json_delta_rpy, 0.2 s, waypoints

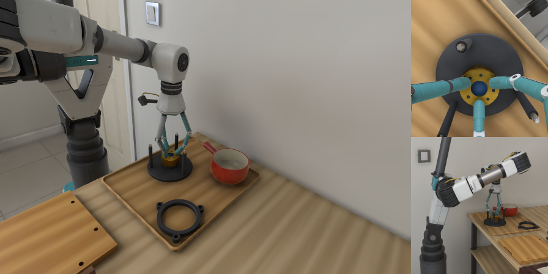R 428 140 74, 0 -1 -100, -36 93 -1, 28, tips 0 -20 200, 18 11 200, -18 10 200. Camera 955 -234 518, -61 61 -51, 67 74 9

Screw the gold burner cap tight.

{"arm": {"position": {"x": 0.4, "y": 0.5, "z": 0.0}, "rotation": {"roll": 0.1, "pitch": 0.1, "yaw": 57.0}, "thumb": {"thumb_x": 0.0, "thumb_y": 0.2, "thumb_z": 0.4}, "index": {"index_x": 0.7, "index_y": 0.0, "index_z": -0.1}, "middle": {"middle_x": 0.3, "middle_y": -0.1, "middle_z": -0.1}}}
